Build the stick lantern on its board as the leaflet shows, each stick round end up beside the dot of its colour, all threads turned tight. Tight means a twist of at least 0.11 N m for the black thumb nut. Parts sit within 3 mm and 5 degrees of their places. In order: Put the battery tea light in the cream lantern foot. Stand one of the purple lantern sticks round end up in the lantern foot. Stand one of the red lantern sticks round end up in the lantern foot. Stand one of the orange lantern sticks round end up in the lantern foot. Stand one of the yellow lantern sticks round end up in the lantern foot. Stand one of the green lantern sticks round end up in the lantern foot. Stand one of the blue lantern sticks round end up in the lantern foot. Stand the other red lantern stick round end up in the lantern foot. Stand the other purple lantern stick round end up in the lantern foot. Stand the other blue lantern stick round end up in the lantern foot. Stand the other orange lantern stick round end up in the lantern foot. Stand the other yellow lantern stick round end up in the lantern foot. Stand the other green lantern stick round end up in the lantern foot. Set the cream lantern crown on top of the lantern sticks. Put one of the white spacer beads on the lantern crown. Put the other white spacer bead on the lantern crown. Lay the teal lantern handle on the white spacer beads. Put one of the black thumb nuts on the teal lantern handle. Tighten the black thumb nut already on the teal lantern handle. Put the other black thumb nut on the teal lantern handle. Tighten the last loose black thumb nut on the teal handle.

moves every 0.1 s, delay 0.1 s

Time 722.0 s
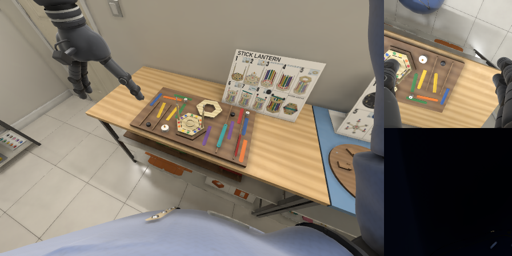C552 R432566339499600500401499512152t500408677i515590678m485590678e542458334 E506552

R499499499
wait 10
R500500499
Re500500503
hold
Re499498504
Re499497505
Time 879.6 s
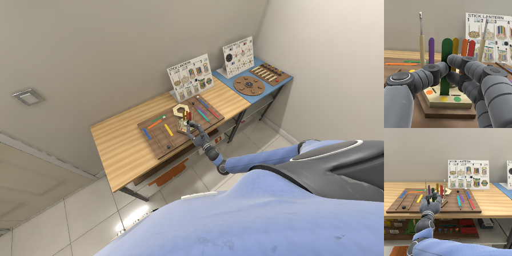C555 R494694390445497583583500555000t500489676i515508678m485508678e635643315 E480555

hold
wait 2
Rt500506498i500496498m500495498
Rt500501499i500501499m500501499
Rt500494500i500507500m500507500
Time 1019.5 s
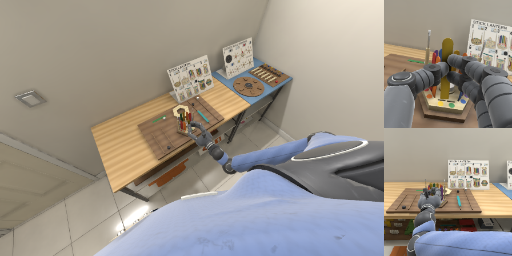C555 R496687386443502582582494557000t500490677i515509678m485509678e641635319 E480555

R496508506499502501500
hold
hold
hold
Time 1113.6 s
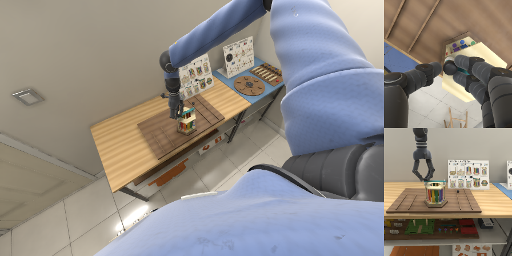C555 R473667394499600501538500593017t500479676i515519678m485519678e564521392 E480555

Rt500504501m500501500
Rt500501499i500497499m500498499
Rt500503498i500494498m500495499
R499499499t500505497i500492497m500492498
Rt500506497
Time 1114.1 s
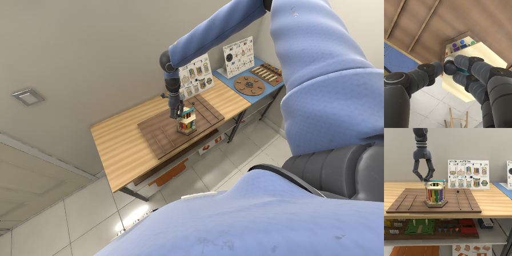C555 R473667394499600501538500592014t500481676i515518678m485519678e564521392 E480555

R499499498500511500500t500506497
R498498499500531500500t500504499i500496499m500496499
R498498499500545500500t500504499
R499499499500549500500t500505499i500495499m500495499e506515502
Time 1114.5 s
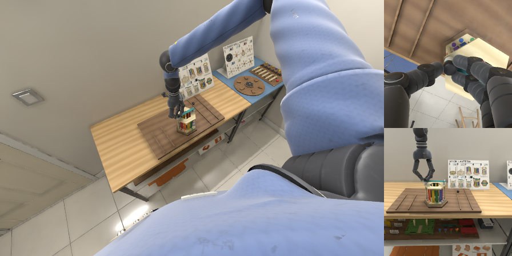C555 R472667394499600501557500582012t500482676i515517678m485517678e565523392 E480555

R498499499500549500500t500506497m500494498
R498499499500549500500i500494498
R499499500500550500500
R499499500500550500500t500506498e505514501
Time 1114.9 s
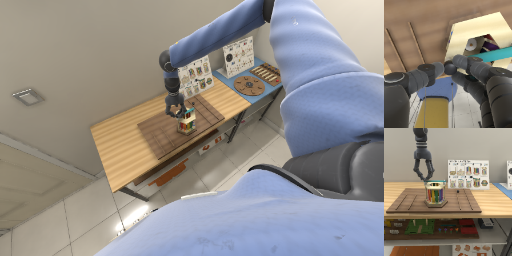C555 R472668394499600500598501521012t500482676i515516678m485517678e568529393 E480555

R499499500500549500500
R499499500501548500500
R500499499500548500500
R500499500500547500500e504513500
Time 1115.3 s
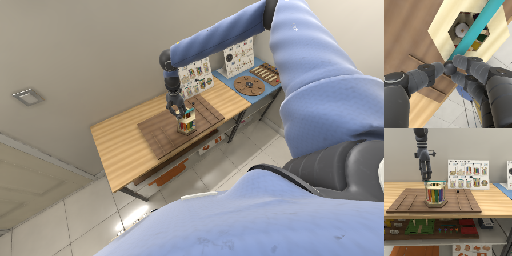C555 R472668395499600501586502449012t500482676i515516678m485517678e570535393 E480555

R500499500500547500500
R500499499500547500500
R500499499500547500500e503513500
R501499499500547500500
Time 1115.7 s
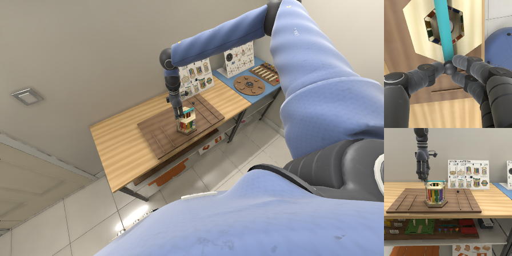C555 R472667395499600501530501405012t500482676i515516678m485517678e573540393 E480555

R500499498500547500500e505511500
R501499498500547500500
R500499498500548500500
R500500498500548500500e505512500
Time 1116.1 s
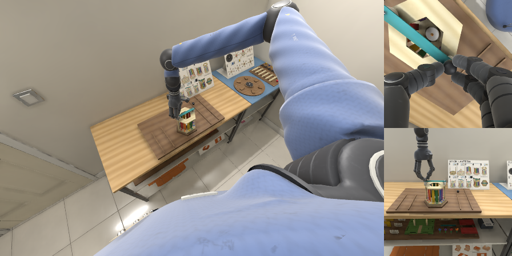C555 R473668395499600501460501408011t500482676i515516678m485516678e575545393 E480555

R500500498500547500500
R500499497500547500500
R500500497500547500500
R500500497500547500500e504509499
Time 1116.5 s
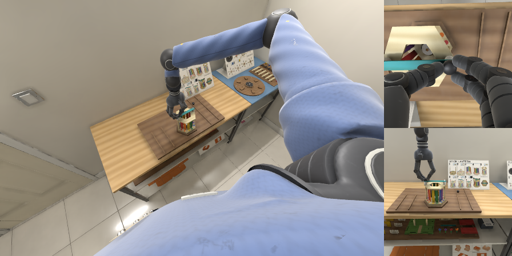C555 R474668395499600501409500458011t500482676i515516678m485516677e577550393 E480555

R499499497500547500500
R499500497500547500500
R499500497500547500500e504510499
R499499497500547501500
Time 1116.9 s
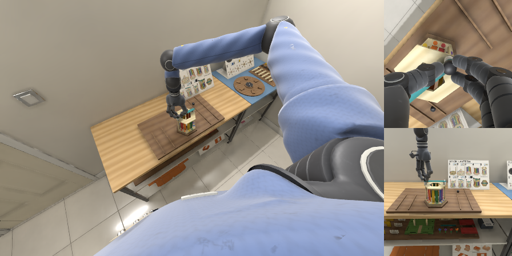C555 R474668395499600501404499528011t500482676i515516678m485516677e577555392 E480555

R498499497500547500500
R499500498500544500500e502509499
R499500498500527500500
R499499498500509500500
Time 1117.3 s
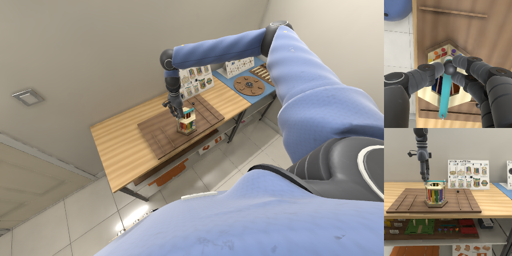C555 R473668394499600501445499584011t500482676i515516678m485516677e578558392 E480555

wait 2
Rt500504499i500496499m500497499
Rt500501500i500499500m500499500
Rt500499500i500501500m500501500
Rt500498500i500502500m500502500
Rt500497500i500503500m500503500
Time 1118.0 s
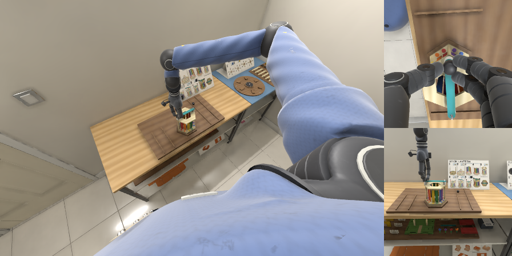C555 R473668394499600501452499588013t500481676i515517678m485517678e578558392 E480555

Rt500496500i500504500m500504500
Ri500504500m500504500
Ri500504500
Rt500499500
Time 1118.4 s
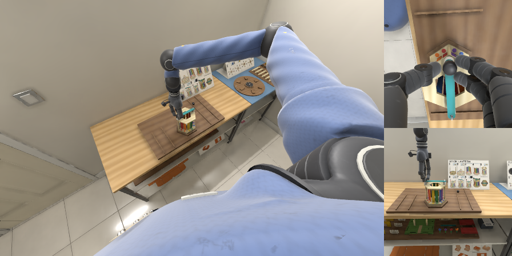C555 R473668394499600501452499588021t500477676i515521678m485521678e578558392 E480555

Rt500499500m500501500
R499499498500497500500t500498500
R500498499500480500500
R500497500501462500500
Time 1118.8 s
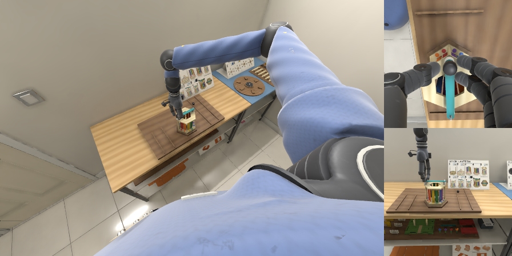C555 R473668394499600500447499585024t500476676i515523678m485523678e578558392 E480555

R500496500501454500500t500500501e499489501
R500497499500453500500e498489501
R500498500500453499500m500501500
R500499501500453500500
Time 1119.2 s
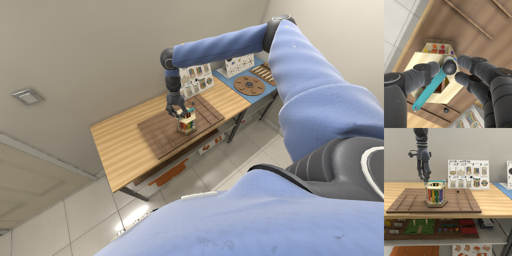C555 R474667394499600501405499532025t500475677i515523678m485523678e578554392 E480555

R499500500500453500500
R499498500500453500500e498490501
R499498500500453499500
R498498499500453500500
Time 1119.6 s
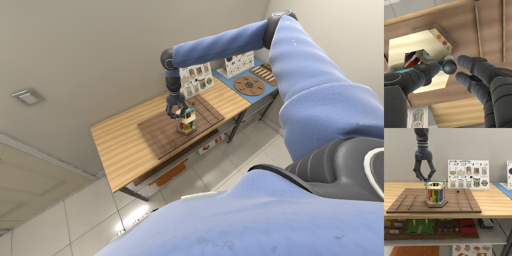C555 R474667395499600501408499461025t500475677i515523678m485524678e577550392 E480555

R498498499500453500500e499490501
R499499499501453500500
R498498499501453500500
R499499499500453499500e496491500
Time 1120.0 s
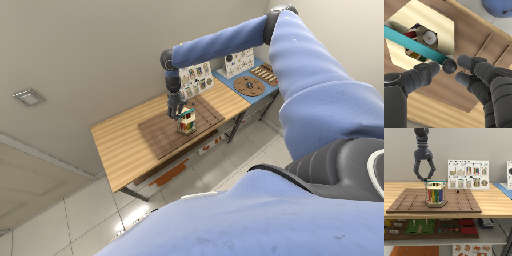C555 R473668395499600501457500410025t500475677i515523678m485524678e575547393 E480555

R498498500500453500500
R498498499500453500500
R498497498500453500500e495488501
R498500497500453499500
